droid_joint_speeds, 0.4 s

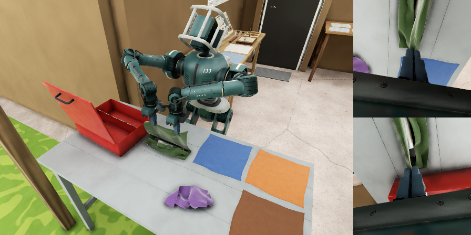R joints 115 20 -111 89 116 -80 -29, 467 -65 154, -4 0 -100, 100 2 -4, 2. L joints 116 23 -111 91 116 -80 -28, 466 80 162, -4 -1 -100, -100 -1 4, 2. Torso joints 359. Base. Camera 1110 515 833, -66 -45 -60, -55 84 -2

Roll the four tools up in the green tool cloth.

[-0.21, -0.19, 0.00, -0.57, 0.01, -0.12, -0.34, 0.97, -0.22, -0.20, -0.02, -0.60, 0.04, -0.10, -0.37, 0.98, 0.001, 0.000, 0.000, 0.000]
